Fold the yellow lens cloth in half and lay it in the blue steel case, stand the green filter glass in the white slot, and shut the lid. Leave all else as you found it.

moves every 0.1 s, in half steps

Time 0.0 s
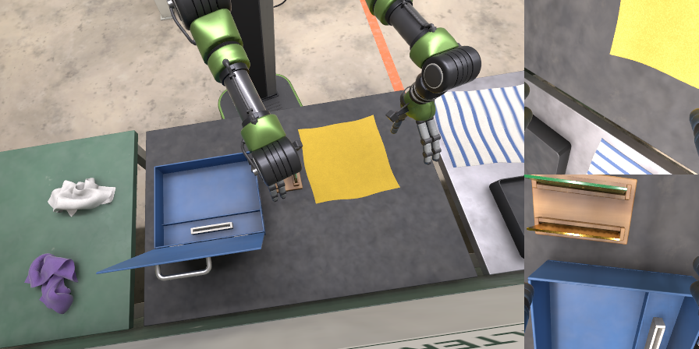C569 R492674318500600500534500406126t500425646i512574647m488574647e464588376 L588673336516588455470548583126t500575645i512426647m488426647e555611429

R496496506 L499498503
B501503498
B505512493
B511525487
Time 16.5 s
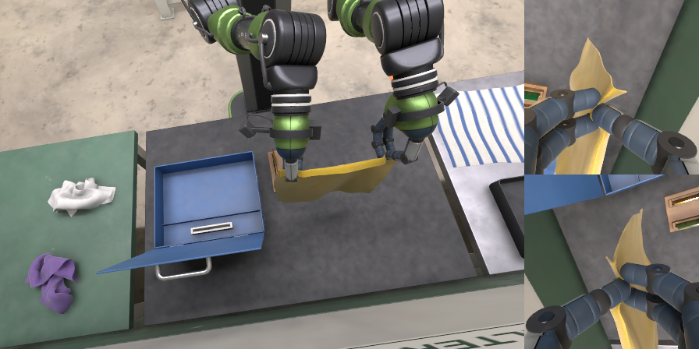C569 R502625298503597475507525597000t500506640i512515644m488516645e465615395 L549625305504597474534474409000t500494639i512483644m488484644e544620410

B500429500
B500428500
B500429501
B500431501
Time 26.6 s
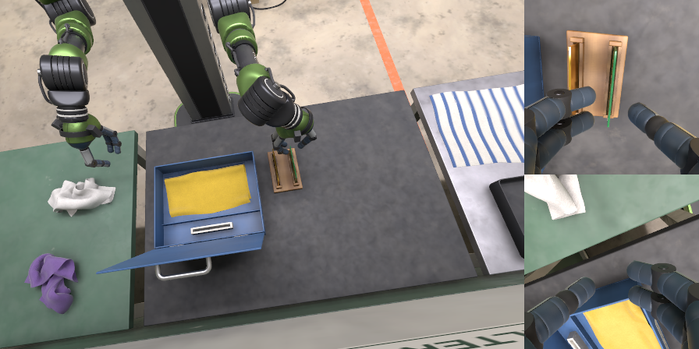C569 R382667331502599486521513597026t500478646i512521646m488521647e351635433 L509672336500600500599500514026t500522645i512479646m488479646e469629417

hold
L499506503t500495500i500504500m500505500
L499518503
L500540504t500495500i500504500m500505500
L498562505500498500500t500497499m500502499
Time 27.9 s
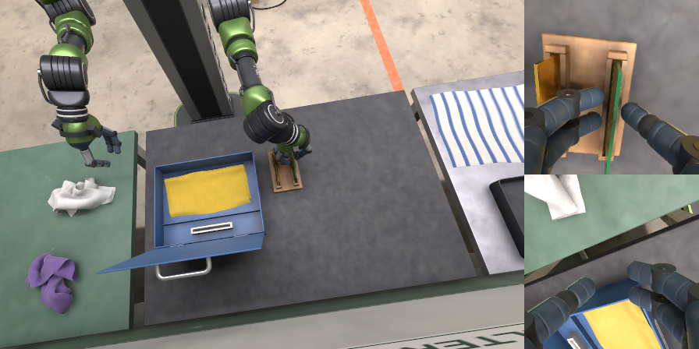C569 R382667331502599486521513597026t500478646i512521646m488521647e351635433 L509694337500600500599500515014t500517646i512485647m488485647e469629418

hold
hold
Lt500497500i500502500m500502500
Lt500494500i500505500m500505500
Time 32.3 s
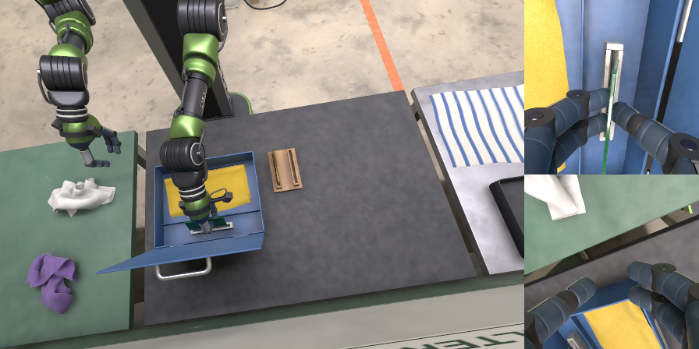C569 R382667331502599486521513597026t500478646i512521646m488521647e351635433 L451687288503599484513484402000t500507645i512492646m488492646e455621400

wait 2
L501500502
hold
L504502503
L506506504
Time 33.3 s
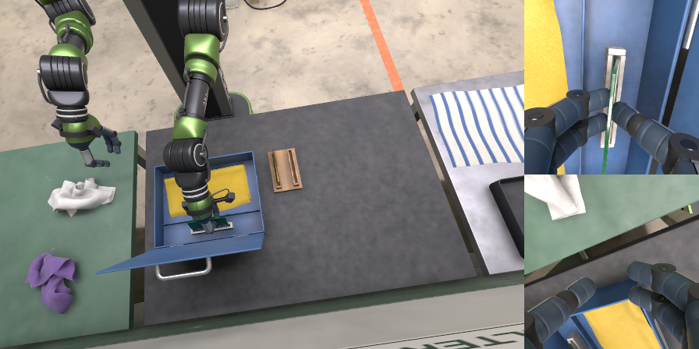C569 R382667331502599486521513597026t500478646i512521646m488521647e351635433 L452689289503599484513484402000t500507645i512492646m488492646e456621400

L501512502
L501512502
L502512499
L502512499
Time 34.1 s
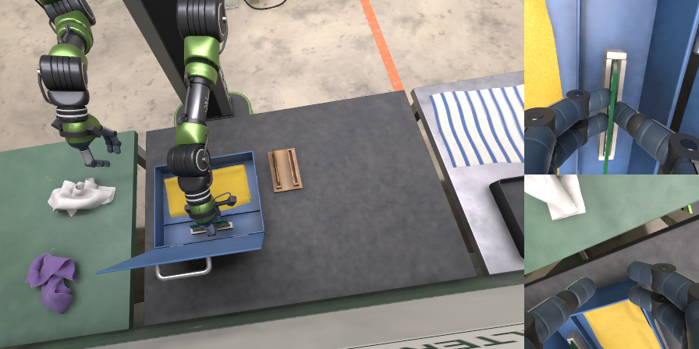C569 R382667331502599486521513597026t500478646i512521646m488521647e351635433 L452694288503599484513484402000t500507645i512492646m488492646e456620397

L502510495
L502510495
L501508497
L500508500
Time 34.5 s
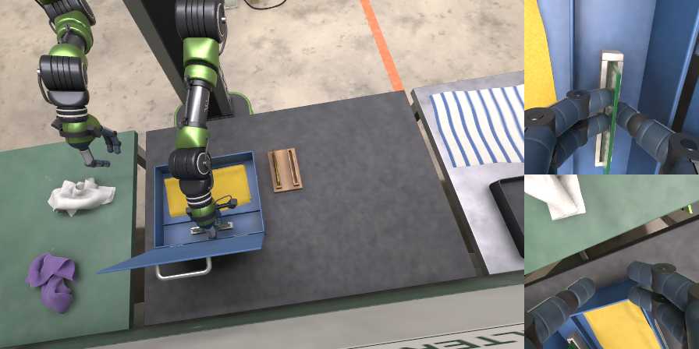C569 R382667331502599486521513597026t500478646i512521646m488521647e351635433 L452696287503599485513484402000t500507645i512492646m488492646e456618395

hold
hold
hold
Lt500489495i500509496m500508497
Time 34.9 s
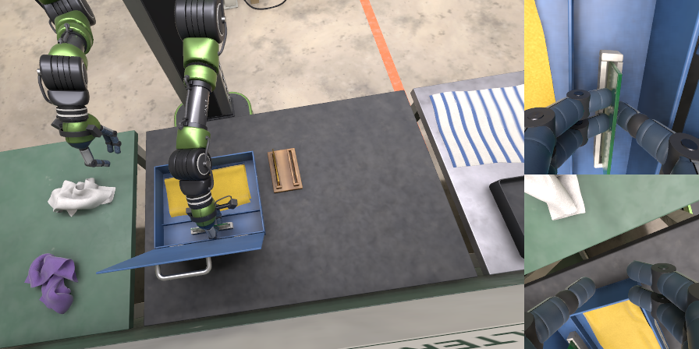C569 R382667331502599486521513597026t500478646i512521646m488521647e351635433 L452696286503599484513484402000t500508645i512493646m488493646e456618395

Lt500495498i500504498m500504499
Lt500501500i500499500m500499500
Lt500502500i500498500m500498500
Lt500503500i500497500m500497500
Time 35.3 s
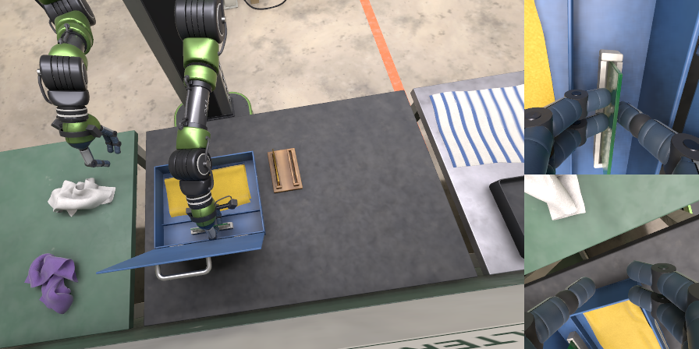C569 R382667331502599486521513597026t500478646i512521646m488521647e351635433 L452696286503599484513484402002t500510646i512491646m488491646e456618395

Lt500504500i500496500m500496500
Lt500510499i500491500m500490500
Lt500511500i500490501
Lm500492501
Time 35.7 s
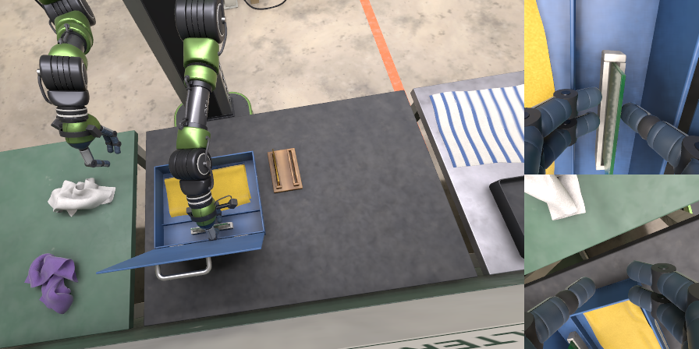C569 R382666331502599486521513597026t500478646i512521646m488521647e351635433 L452696287503599484513484402018t500517645i512482646m488482646e456618395

Lt500509501
Lt500508501i500498500
hold
Lt500508501
Lt500508501
L501496497t500509501
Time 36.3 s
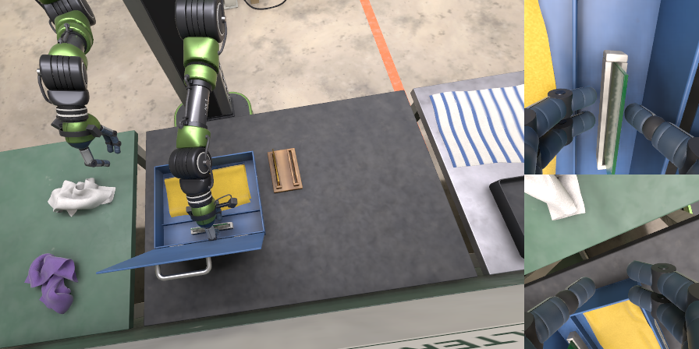C569 R382666331502599486521513597026t500478646i512521646m488521647e351635433 L452696287503599484513484402023t500520644i512479647m488479647e456619396

L501490497
L501480497t500509502
L503462496501498502500t500509502
L506444495
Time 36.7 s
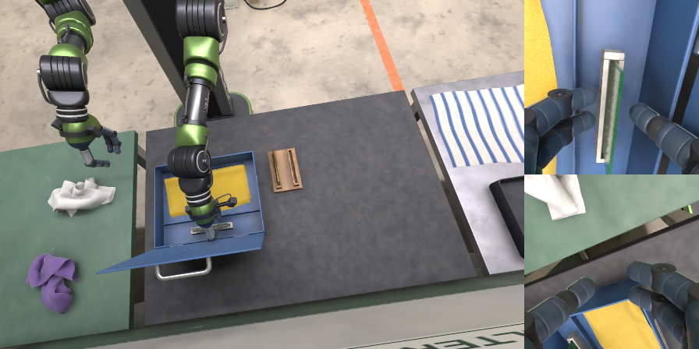C569 R382667331502599486521513597026t500478646i512521646m488521647e351635433 L452693287503599484514484402029t500526646i512479647m488479647e456619397

L514418491498496501500
L523394487498494501500t500502501
L533370482496492502500t500498500
L541356478495490503500t500494499
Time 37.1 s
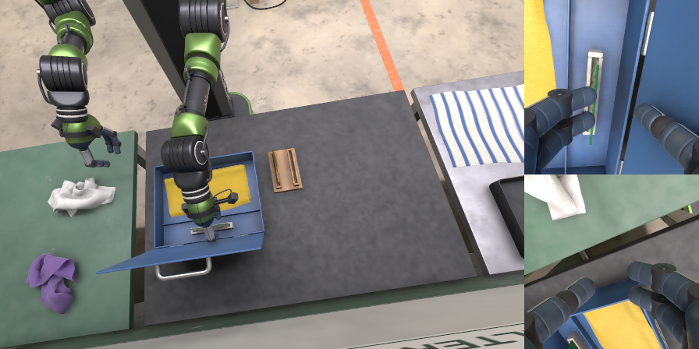C569 R382667331502599486521513597026t500478646i512521646m488521647e351635433 L456677284502598482517482403031t500527647i512479647m488479647e457620398

L545348474494490501500
L546344471494488501500t500496499
L548344471494488501500
L548344471495488503500
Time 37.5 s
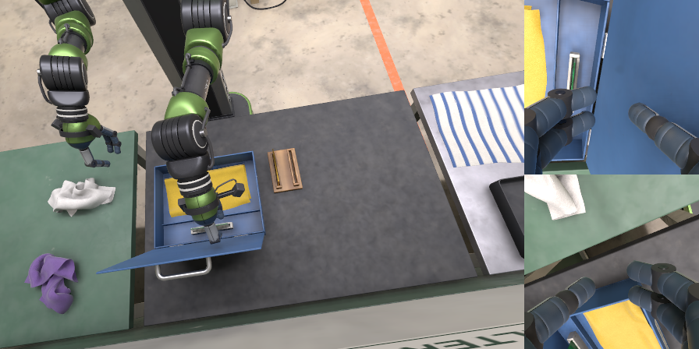C569 R382667331502599486521513597026t500478646i512521646m488521647e351635433 L464652279503598479523479405026t500523645i512479647m488479647e459618394

L548346471495488503500
L547348469494490501500
L541366461494490501500
L538390449494492501500
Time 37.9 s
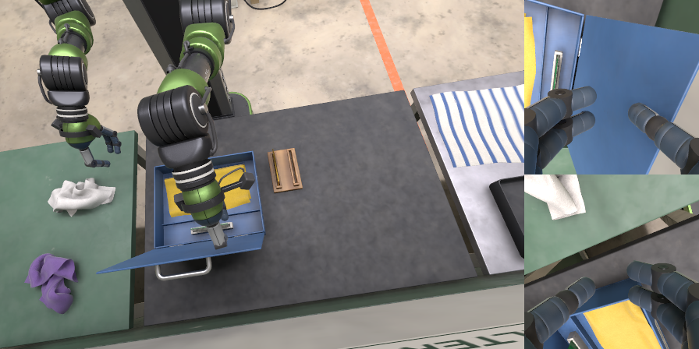C569 R382667331502599486521513597026t500478646i512521646m488521647e351635433 L471629273503597476529476407026t500522645i512479647m488479647e462611386

L531432439
L522472434
L514508447
L507532468
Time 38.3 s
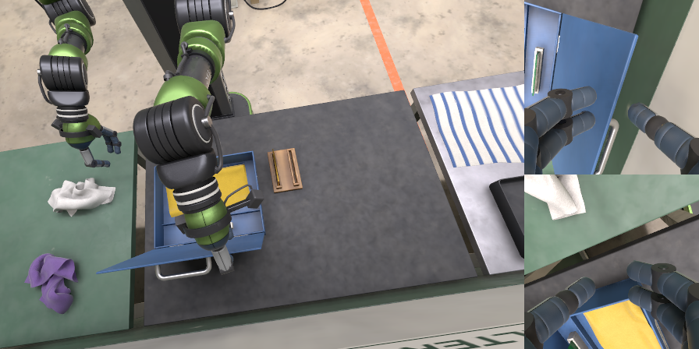C569 R382667331502599486521513597026t500478646i512521646m488521647e351635433 L475625263503597475531475408026t500522645i512479647m488479647e464601377

L502544490
L498548505
L499540512
L498528510
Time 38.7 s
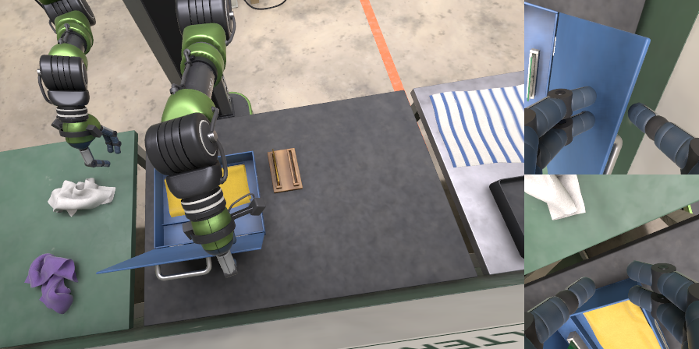C569 R382667331502599486521513597026t500478646i512521646m488521647e351635433 L475632263503597475531475408026t500522645i512479647m488479647e464602378

hold
hold
hold
hold
hold
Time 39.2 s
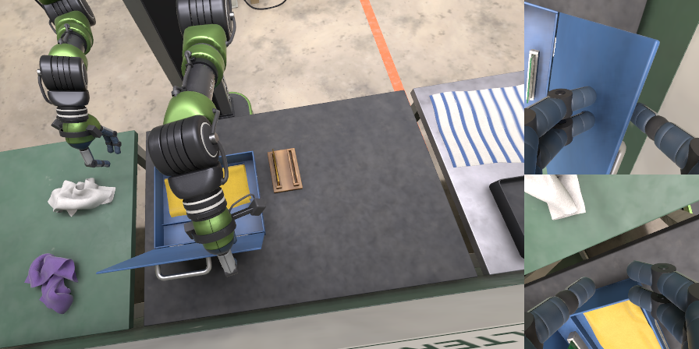C569 R382667331502599486521513597026t500478646i512521646m488521647e351635433 L475633263503597475531475408026t500522645i512479647m488479647e463603378

L500496509
L500494518497498499500
L497490539493498499500
L493486561490500498500
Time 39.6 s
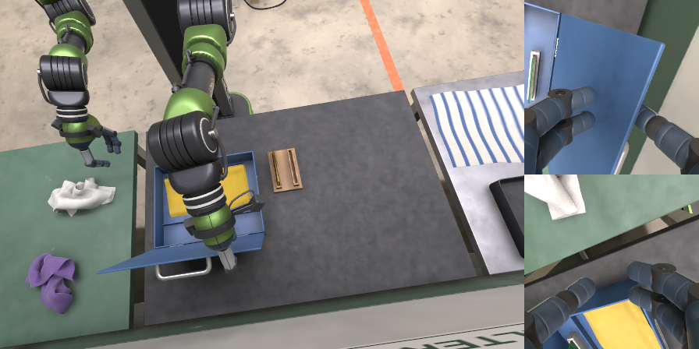C569 R382667331502599486521513597026t500478646i512521646m488521647e351635433 L475633265504596473531473409026t500522645i512479647m488479647e463606380

L491486588486500498500
L487490608483500497500
L484500625481500498500t500499500
L482512635481500498500
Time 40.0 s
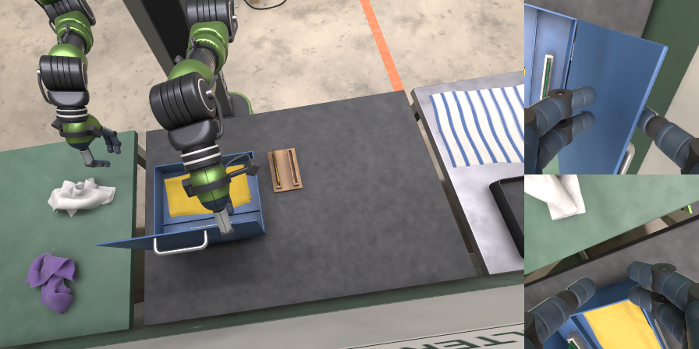C569 R382667331502599486521513597026t500478646i512521646m488521647e351635433 L473631280505593465531465412026t500523645i512479647m488479647e462619396

L482526639481500498500
L480538640480500496500
L480552636480500496500
L481564628479500497500
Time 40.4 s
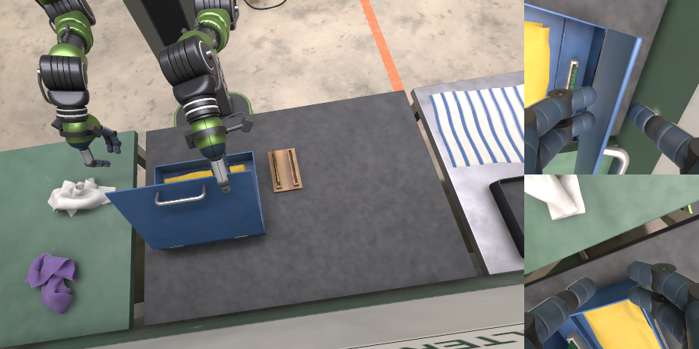C569 R382667331502599486521513597026t500478646i512521646m488521647e351635433 L470636302507589454530455416026t500522645i512479647m488478647e460631421

L482578621479500499500
L483588614479500499500
L485598604479500499500m500502499
L487604595480500496500
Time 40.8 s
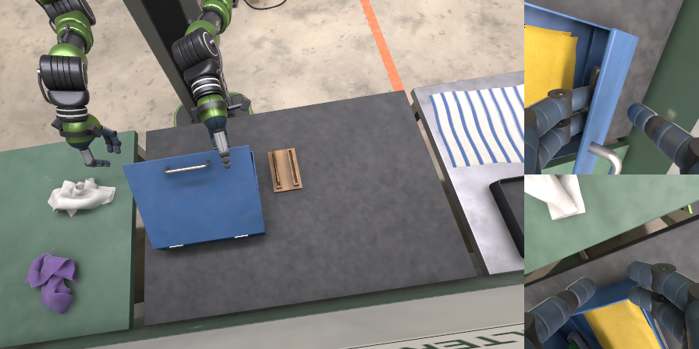C569 R382666331502599486521513597026t500478646i512521646m488521647e351635433 L467650320508583445530445422026t500522645i512479647m488477647e460635448

L488608581480500496500m500503499
L489608570481500498500
L490602553483502497500m500504499
L491594542486502498500
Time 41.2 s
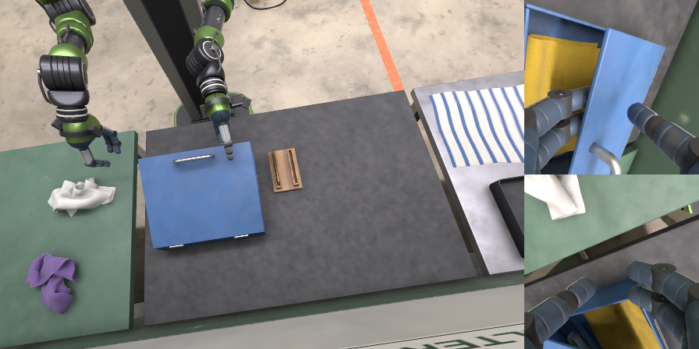C569 R382667331502599486521513597026t500478646i512521646m488521647e351635433 L466667331510576436529436428026t500522645i512479647m488477647e462634466

L493582532488502499500
L492572526488502499500m500504498
L494558525
L494544525493500499500
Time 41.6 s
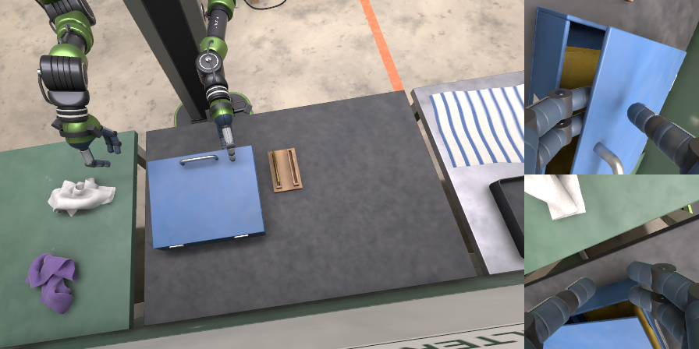C569 R382667331502599486521513597026t500478646i512521646m488521647e351635433 L465680336510572432527432432025t500522645i512479647m488479646e463633470

L495528527m500503499
L496520529496500500500
L496514529
L497514526
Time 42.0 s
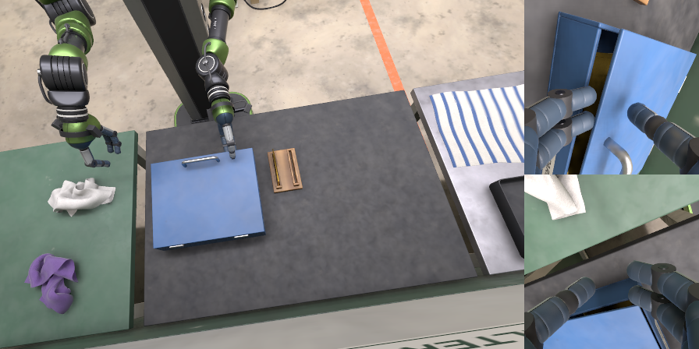C569 R382667331502599486521513597026t500478646i512521646m488521647e351635433 L464684340511571430527430434025t500522645i512479647m488479646e463632473

L496510520
L498508514m500501500
Lm500499501
Lm500498501
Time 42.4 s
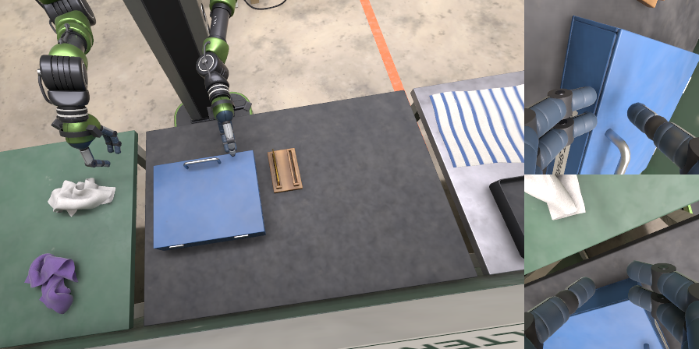C569 R382667331502599486521513597026t500478646i512521646m488521647e351635433 L464685342510570430527430434025t500522645i512479647m488481646e464632474

hold
hold
Rt500492500i500508500m500509500 L498496505t500509500i500492500m500491500
Rt500486500i500515500m500515500 L498494510503500501500t500515500i500485500m500485500
Rt500487500i500513500m500513500 L497486521505500502500
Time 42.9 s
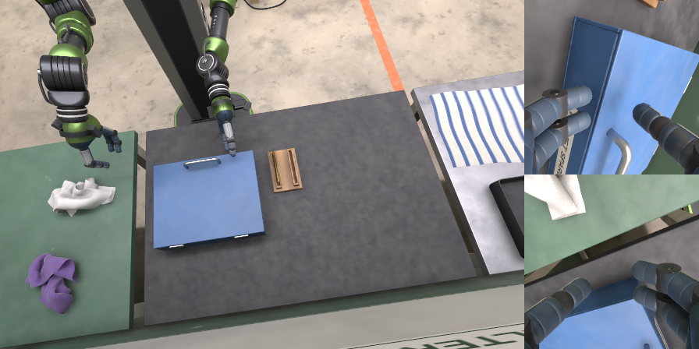C569 R382667331502599486521513597040t500471646i512528647m488528647e351635433 L463685343510571430527430434039t500529646i512473647m488473647e464632475

L498476532510500502500
L505460542516500501500
L515446546523500502500i500499500
L523436540526500503500
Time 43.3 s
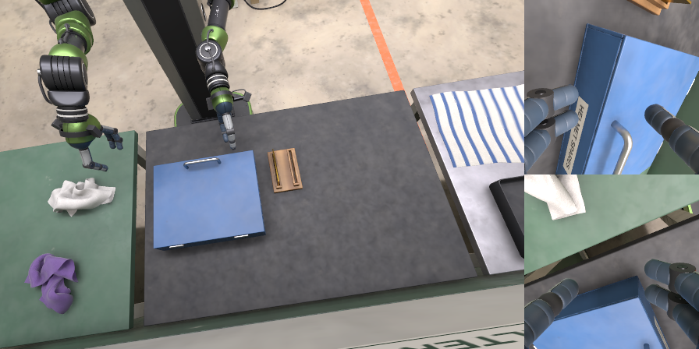C569 R382667331502599486521513597055t500464646i512535647m488535647e351635433 L464680348510576436528436429054t500536645i512465647m488465646e465630480

L529434533529502504500
L532434525529502504500
L534434521529502504500
L535434519529502504500
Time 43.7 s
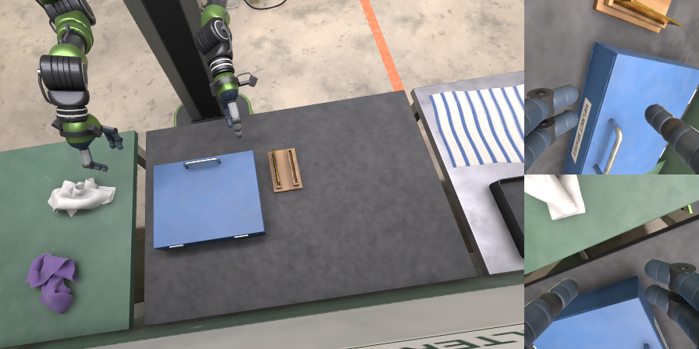C569 R382667331502599486521513597055t500463646i512535647m488535647e351635433 L470670353508585448530448420055t500537645i512465647m488465646e461629483

L529444515523502502500
L519460511517504503500
hold
L504490505504502500500
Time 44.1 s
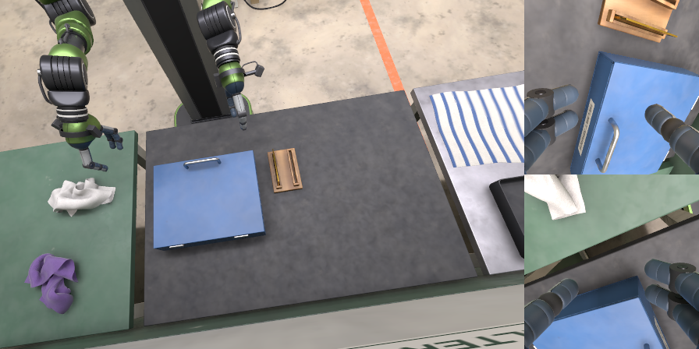C569 R382667331502599486521513597055t500463646i512535647m488535647e351635433 L473663355505590458530458414055t500537645i512465647m488465646e458630479

L502496504502500499500
hold
hold
hold
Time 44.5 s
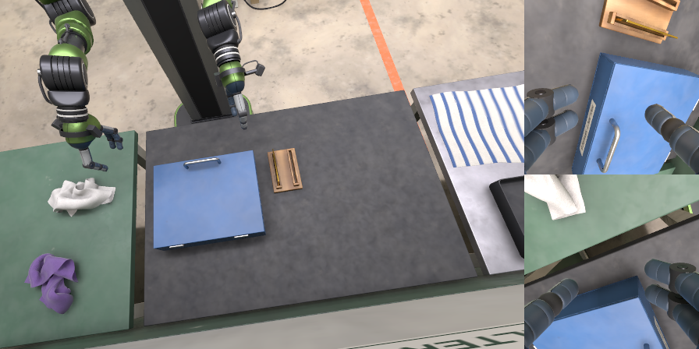C569 R382667331502599486521513597055t500463646i512535647m488535647e351635433 L474663355506591458530459414055t500537645i512465647m488465646e458630479

hold
hold
hold
hold
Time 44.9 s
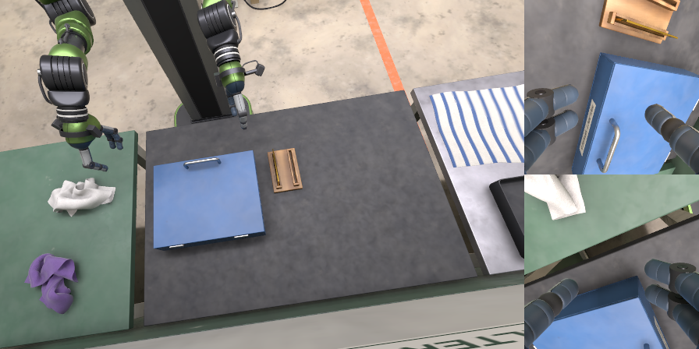C569 R382667331502599486521513597055t500463646i512535647m488535647e351635433 L474663355506591458530459414055t500537645i512465647m488465646e458630479

hold
hold
hold
hold
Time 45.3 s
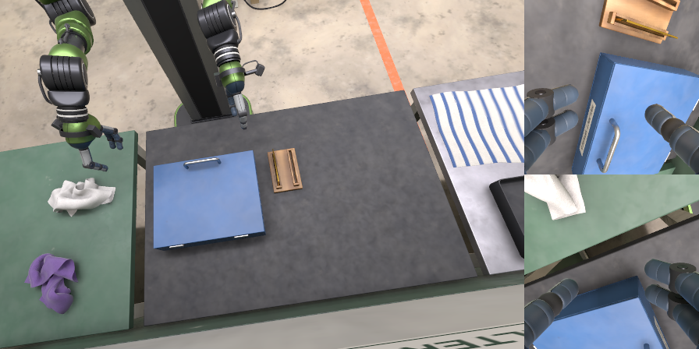C569 R382667331502599486521513597055t500463646i512535647m488535647e351635433 L474663355506591458530459414055t500537645i512465647m488465646e458630479

done
